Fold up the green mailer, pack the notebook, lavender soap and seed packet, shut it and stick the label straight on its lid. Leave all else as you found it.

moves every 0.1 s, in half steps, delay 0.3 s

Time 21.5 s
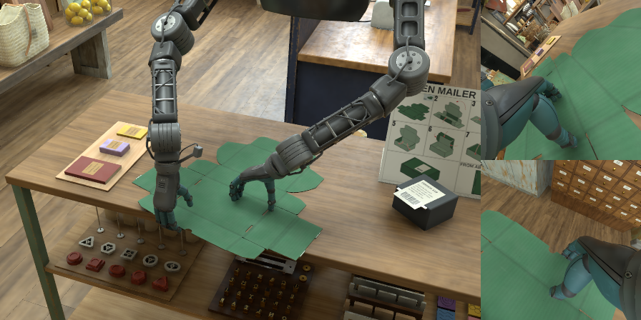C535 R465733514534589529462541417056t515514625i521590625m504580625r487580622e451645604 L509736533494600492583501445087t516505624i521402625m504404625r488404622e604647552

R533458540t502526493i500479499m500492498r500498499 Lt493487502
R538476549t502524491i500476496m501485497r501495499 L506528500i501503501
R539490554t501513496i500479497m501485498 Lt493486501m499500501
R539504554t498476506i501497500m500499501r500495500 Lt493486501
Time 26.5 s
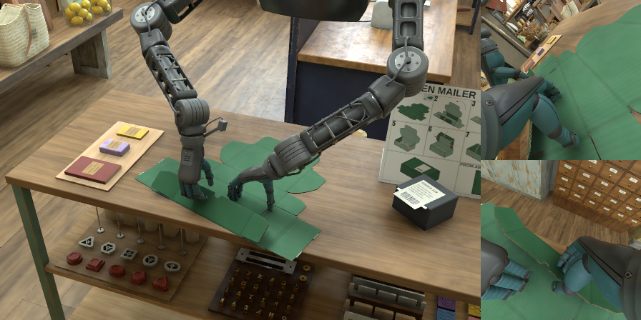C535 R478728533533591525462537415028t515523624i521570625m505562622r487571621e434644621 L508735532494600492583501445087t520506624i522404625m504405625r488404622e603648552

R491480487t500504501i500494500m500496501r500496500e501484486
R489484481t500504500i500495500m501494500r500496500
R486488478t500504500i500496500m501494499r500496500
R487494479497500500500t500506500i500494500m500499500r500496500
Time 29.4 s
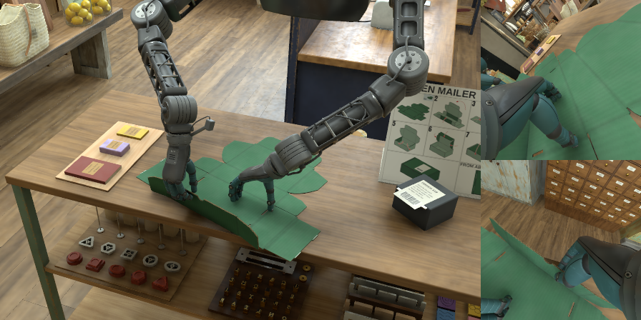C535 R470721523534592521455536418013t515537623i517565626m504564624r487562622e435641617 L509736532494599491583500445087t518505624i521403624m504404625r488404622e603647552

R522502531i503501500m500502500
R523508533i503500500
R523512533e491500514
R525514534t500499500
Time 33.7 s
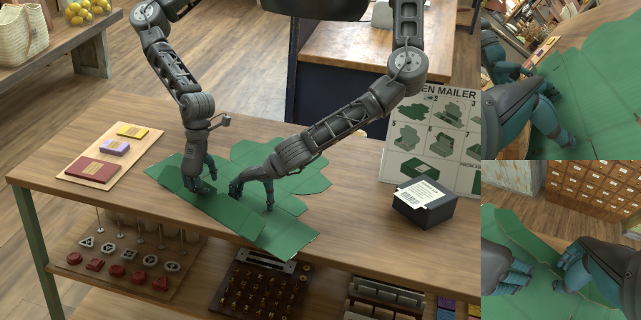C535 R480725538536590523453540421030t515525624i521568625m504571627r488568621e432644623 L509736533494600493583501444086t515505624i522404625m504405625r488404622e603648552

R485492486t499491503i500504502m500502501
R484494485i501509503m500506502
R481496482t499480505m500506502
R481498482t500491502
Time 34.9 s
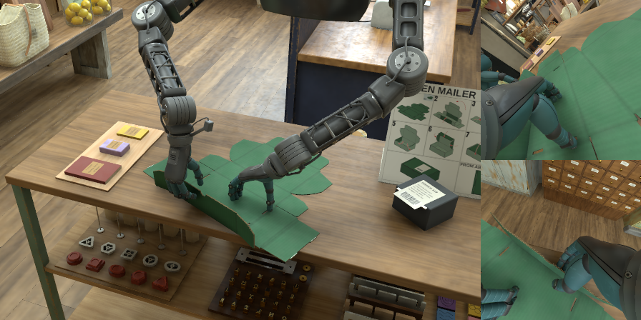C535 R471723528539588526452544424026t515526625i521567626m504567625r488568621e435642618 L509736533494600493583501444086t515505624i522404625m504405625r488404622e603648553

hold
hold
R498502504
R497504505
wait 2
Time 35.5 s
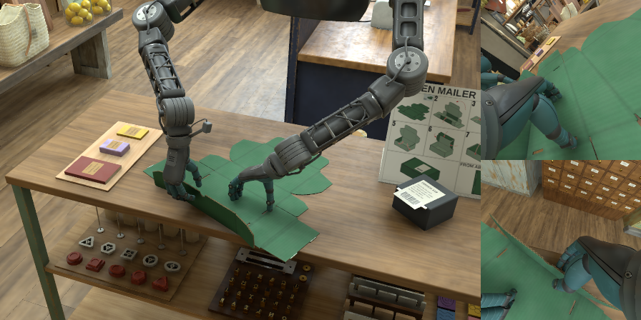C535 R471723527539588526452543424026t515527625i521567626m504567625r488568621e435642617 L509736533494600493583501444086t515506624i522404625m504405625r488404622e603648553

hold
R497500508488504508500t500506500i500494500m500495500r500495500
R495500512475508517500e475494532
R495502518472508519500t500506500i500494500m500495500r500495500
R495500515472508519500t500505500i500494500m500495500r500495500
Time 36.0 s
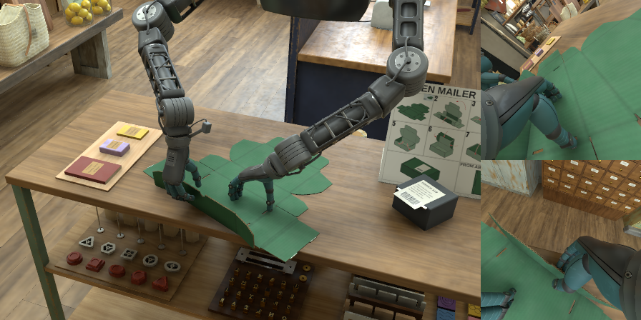C535 R470724527539588526452543424026t515527625i521567626m504567625r488568621e435642617 L509736533494600493583501444086t515506624i522404625m504405625r488404622e603648553

R496500517472508519500t500505500i500494500m500495500r500495500
R496500514472508517500t500505500i500494500m500495500r500495500
R498502510482504510500t500506500i500493500m500494500r500495500
Rt500505500i500499500m500494500r500495500
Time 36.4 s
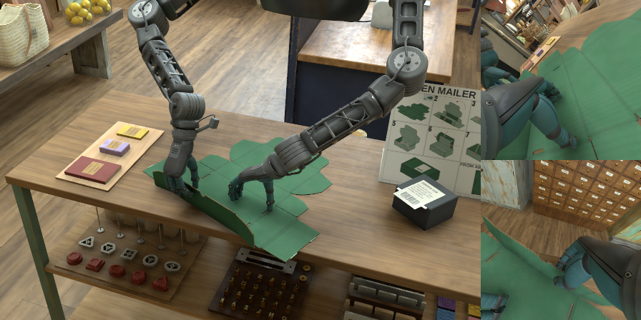C535 R469724529528596505443521420013t515533625i521560626m504562626r488562622e430642625 L509736533494600493583501444086t515506624i522404625m504405625r488404622e603648553

R500500503498500501500t500506500i500500499m500494500r500495500
Rt500508497i499493497m500499498r500492500
Rt502520492i499485495m500496497
Rt504530484i498478491m501492494r501495498
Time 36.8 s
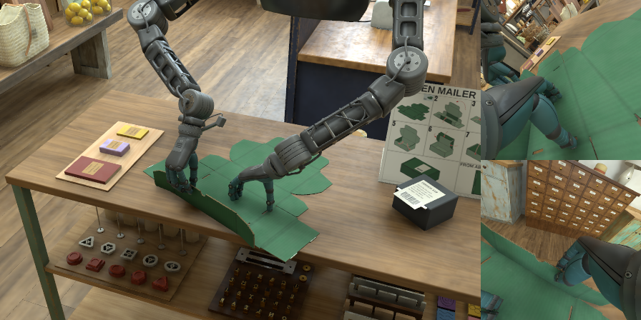C535 R468724530520598491439505421001t515539625i521555627m504555626r488556622e429644629 L509736533494600493583501444086t515506624i522404625m504405625r488404622e603648553

Rt504533482i498479490m501491495r501493497
Rt504534482i497478490
Rm500492496r501494497
hold
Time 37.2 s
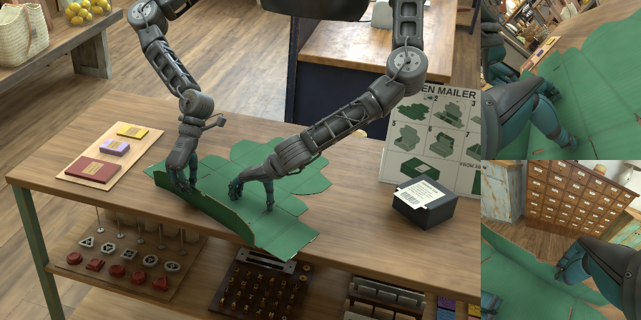C535 R468724530520598491439505421000t515541625i522553626m504553625r487551623e429644629 L509736533494600493583501444086t515506624i522404625m504405625r488404622e603648553

Rm500493497r502494497
hold
R501502502 L505526503
R504502499 L510526502 B500500498
R510502496502498499500 L516524500499498498500 B500500495
R516502491500496500500 L520524499499496498500 B500500492
R522502489500496500500 L526524496499494498500 B500500490
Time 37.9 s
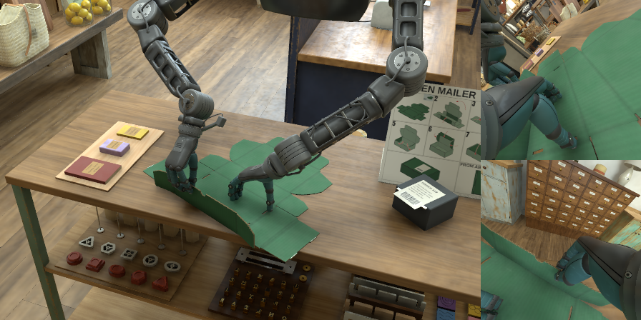C535 R468724530520598491439505421000t516541624i522553626m505552624r488551622e429644629 L509736533494600493583501444086t515506624i522404625m504405625r488404622e602648553

R527502485500494500500 L533524495499494498500 B500500487
R533502480500492500500 L536524492499492498500 B500500484
R538502477502492499500e518502469 L540524491500492500500 B500500481
R541502474502492499500e518500466 L545524490500490500500 B500500480
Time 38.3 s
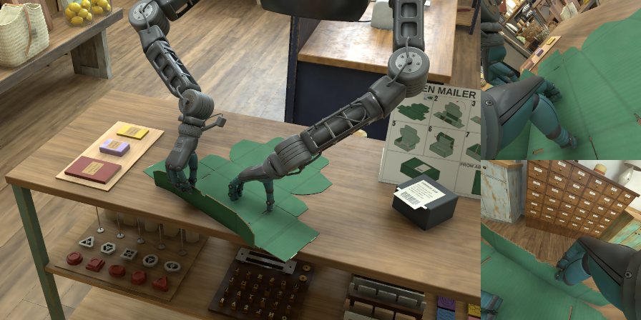C535 R468724530520598491439505421000t515541624i522553626m505552624r488551622e430645630 L509736533494600493583501444086t515505624i522404625m504405625r488404622e603648551

R543502473500492500500 L548524488499490498500 B500500479
R547502472500490500500 L550524488499490498500e534500499 B500500478
R547502472500490500500 L550524488500490500500e535500501 B500500477
R547502472500490500500 L550524488500490500500 B500500478
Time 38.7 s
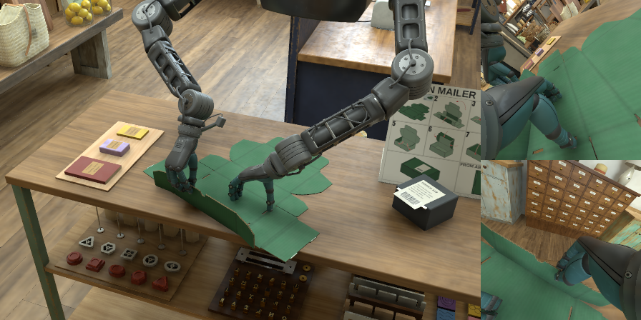C535 R468724530520598491439505421000t515541624i522553626m505552624r488551622e433646631 L509736533494600493583501445086t514505624i522404625m504404625r488404622e605647548

R546502473500490500500i497479490m500494497 L549524489500490500500 B500500479
R544502475502492499500 L548524488502492499500 B500500480
R543502476502492499500 L546524489502492499500 B500500481
R540502479499492498500 L542524490500492500500 B500500483
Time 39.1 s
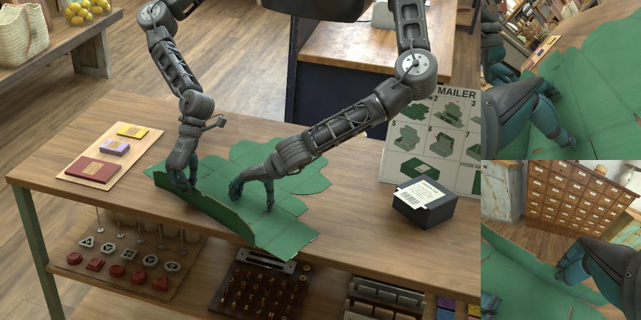C535 R468724529519598491440505420000t515541624i522553626m505552625r488551622e436647633 L509736533494599492584501445086t514505624i522403625m504404625r488404622e606645543

R535502483499492498500 L539524493500494500500 B500500485
R529502485 L534524494500496500500 B500500488
R524502487500496500500 L529524496500496500500 B500500491
R519502491 L521524497 B500500495
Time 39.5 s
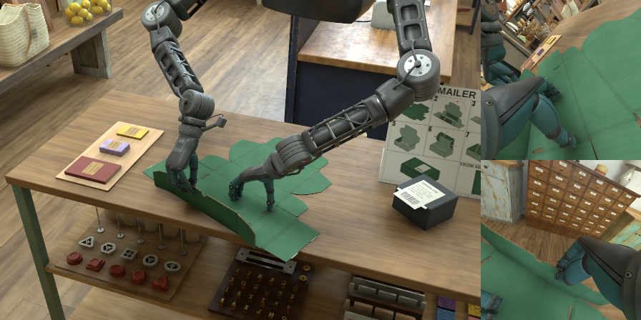C535 R468724529520598491440505420000t515541624i522553626m505552625r488551622e439648634 L509736533494600492584501445086t515504624i522403625m504404625r488404622e607644540

L517524498
hold
Rm500495498r501493496
hold
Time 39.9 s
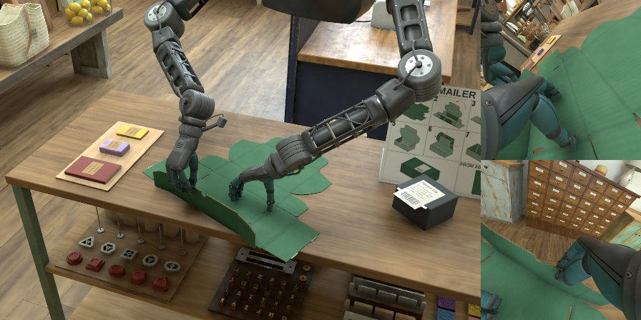C535 R468723529519598491440505420000t515541624i522553626m505552625r488551622e441648635 L509736533494599492584501445086t515504624i522403625m504404625r488404622e607644538

hold
R504502502 L508478506500500500500
R507502505500498500500 L513456515498500501500
R513502524500492500500 L517452528495500507500t500499500
R520502544500484500500 L523468544489500509500
R523502551500482500500 L527484561484500512500t500501500m500499500
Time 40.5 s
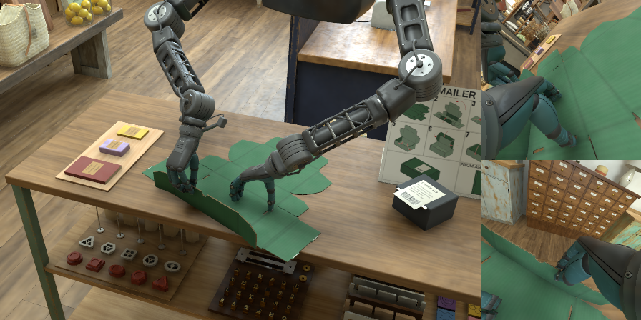C535 R469724529520598491440505420000t516541624i522553626m504552625r488551622e441648635 L510734533495600491584499445084t515503624i521403625m504404625r488404622e608643537

R524502546500482500500m500496498r500497498 L531496569481502514500t500501500
R517502535500486500500 L533502575480502517500
R509502519 L533504577480502517500e569542546
L534506579478502517500
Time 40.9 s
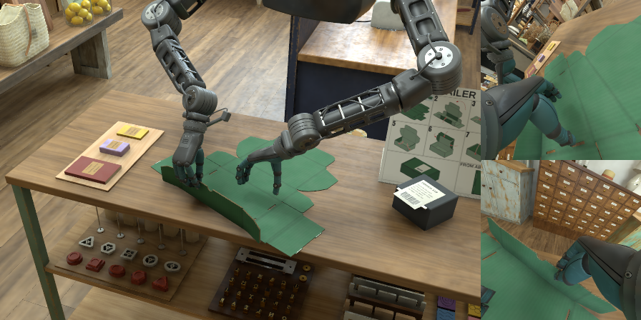C535 R473723536520598492448504415000t516541625i522553626m504551625r488548620e437649641 L515727541489598483584500446083t515502624i521404625m504405625r488404622e618637536

L537508579475500517500
L537506579475500520500
L526504557481502514500
L511502525490502506500
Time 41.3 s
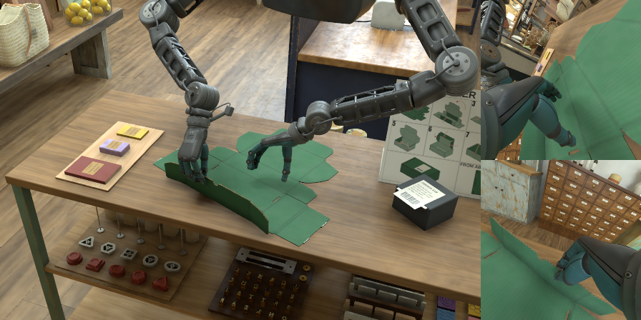C535 R475723541521598493453504412000t517541624i522554626m504551625r488548620e436649644 L521727557476592469583503445084t515503624i521404625m504404625r488404622e632644545

hold
hold
hold
Rt502534482i497477489r500499499
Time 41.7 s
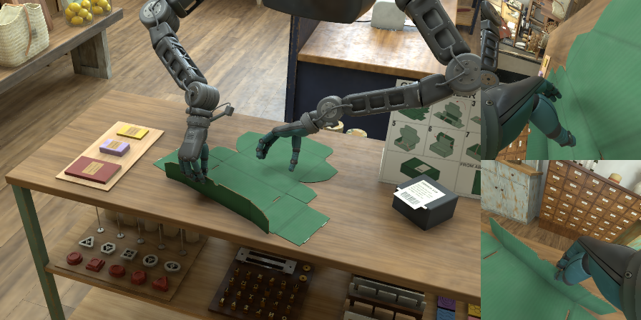C535 R475723541521598493453504412000t517541624i522554626m504551625r488548620e436648644 L526726568467584457583504444084t515503624i521404625m504404625r488404622e643652557

R498502501500498500500 L500502500
R496502501500492500500 L496506501502502499500
R493500501501486502500 L493510501502504499500
R490500501501484502500e489482496
R493500501500486500500 L497502500
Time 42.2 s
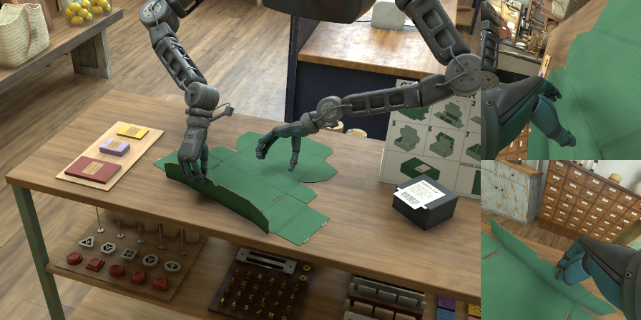C535 R475723541521598493453504412000t516541624i521554626m504551625r488548620e436648644 L526727568467584457583504444084t515503624i521404625m504404625r488404622e643652557

hold
Rt501533482i498475488r501500500
hold
hold
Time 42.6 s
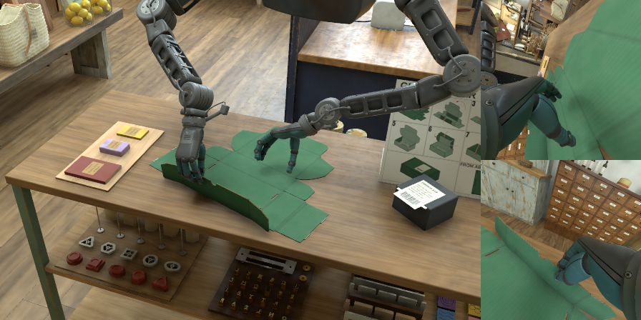C535 R473723541521598495462504407000t516541624i521554627m504551625r488548619e434646644 L525728568467585458582504443084t515503624i521404625m504404625r488404622e641652556

hold
Rr500501500
hold
R502500499502498499500
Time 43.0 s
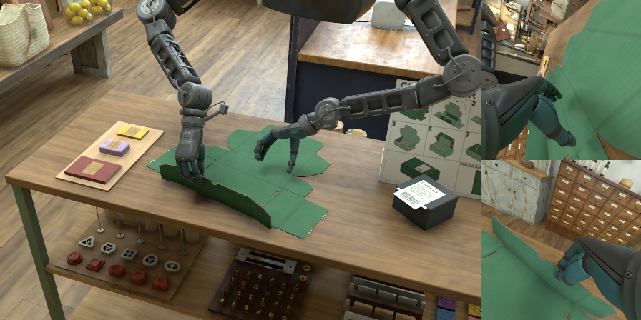C535 R473723541521598496463504407000t516541624i521554627m504552625r488549620e433646644 L525728568467585458582504443084t515503624i521404625m504404625r488404622e641652556

hold
hold
hold
L501522502
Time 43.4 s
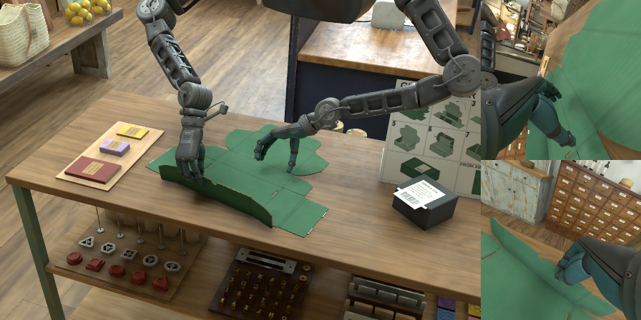C535 R473723541522598496463504407000t516541624i521554627m504552625r488550620e433645644 L525728568467585458582504443084t515503624i521404625m504404625r488404622e641652556

L503544503500498500500
R500500500 L503546503
R501496502498500501500 L503534503
R508478509488500508500 L502520499
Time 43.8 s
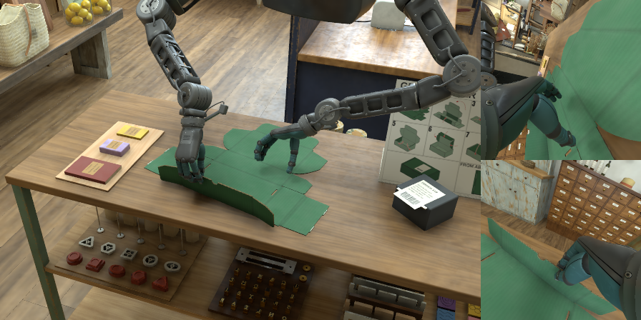C535 R474723541522598496464505407000t516542624i521554626m504552625r488550620e433645644 L525730568467585458582504443084t515503624i521404625m504404625r488404622e641653557

R516460521476498515500 L503520497t503498500
R521450530472498519500 Lt505498501
R522450531470500521500 Lt506497501i503499501
R525452534470500521500 Lt507496501
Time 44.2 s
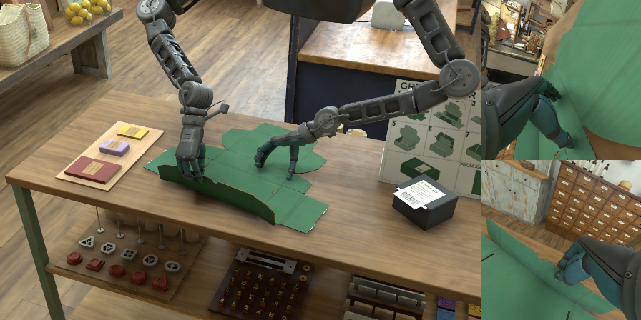C535 R474721542519598493463500407000t516542624i521554626m504552625r488550620e433646646 L525735569467584458582504443085t511504624i519404625m504404625r488404622e640656559

R527454537469498519500e497512542 Lt508496501
R529458539470498518500t501532483i498476488m500496498r500498499 Lt508496501i504499500
R531462542472498519500 Lt509495501
R534466545470498521500 Lt509495501i505498500
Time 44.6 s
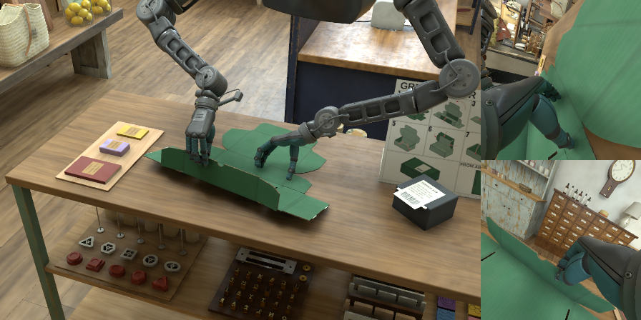C535 R478711547504596471465475410000t515542624i521554626m504552625r488550620e431649656 L525735569466584458582505443085t511504624i519405625m504404625r488404622e640656559

R534470548470498521500 Lt510494501
R535476549470498521500e511518530 Li505499500
R538480549469498519500e512518526 Li505499500
R540484552470498518500e515522524 Lt510493502i505499500
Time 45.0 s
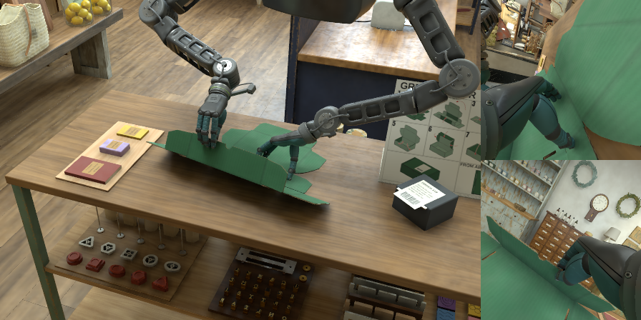C535 R483702555491587451471450418000t515541624i521554626m504552625r488550620e432653665 L525735569467584458582504443085t512504624i519405625m504404625r488404622e640656559

R542488554472498519500e517524522
R542494554470498521500e521524518 Lt510492502i505498500
R542498554470498521500e523524514 Lt510491502
R542504554472498519500e525524510 Li505498500
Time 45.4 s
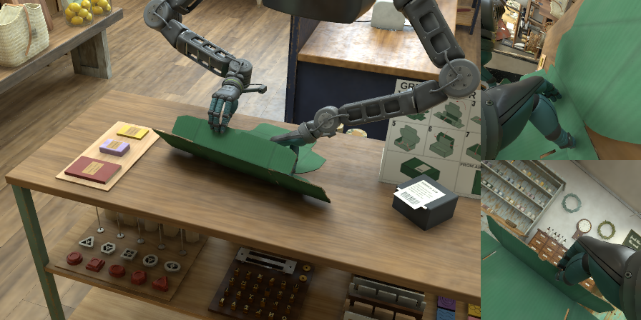C535 R489697565480571433480430432000t515541624i521554626m504552625r488550620e435657672 L525735569467584457582504443086t514505624i520405625m504404625r488404622e640656559

R542508554472498519500
R543512553470498521500 Lt510490501
R543516550473498518500 Li505498500
R532512530484498512500
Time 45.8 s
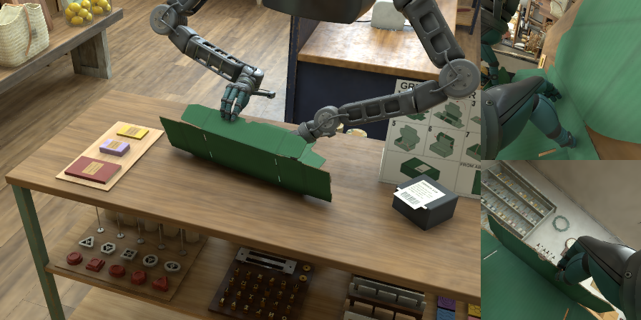C535 R495695576470550419491414450000t515541624i521554626m504552625r488550620e439661675 L525735568467584457582504444085t515504624i521405625m504404625r488404622e640656559

Lt510489501
hold
Rm501497499 Lt510488501i505497500
R511502501
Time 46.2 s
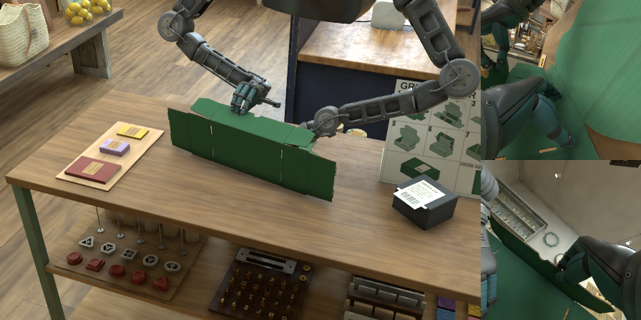C535 R501696585465530411502406467000t514541624i520554626m504552625r488550620e444666677 L525734568466584458582504443085t515504624i521405625m504404625r488404622e640656559

hold
Lt509488501
Lt509488502i505498500
Lt509487502
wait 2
R508500493504498499500
R495496476515498492500 Lt510487501
R482492455527498485500 Lt510486501
